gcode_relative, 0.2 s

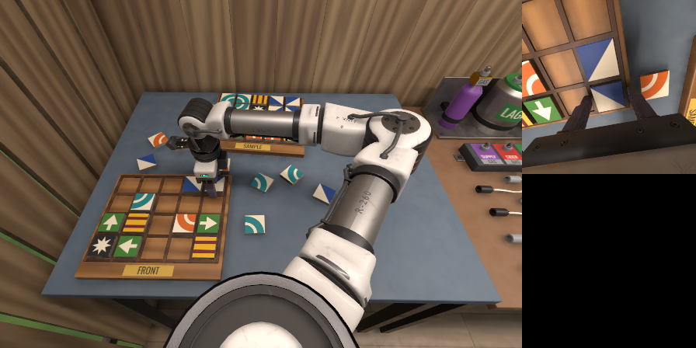R 654 128 35, 1 0 -100, 100 -1 1, 64. Base. Head 0 52. Camera 245 0 596, 62 0 -79, 0 -100 0

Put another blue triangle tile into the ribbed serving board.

G91 G1 X1.8 Y-3.4 Z10.9 A0.1 B0.1 C-0.3 S64.2
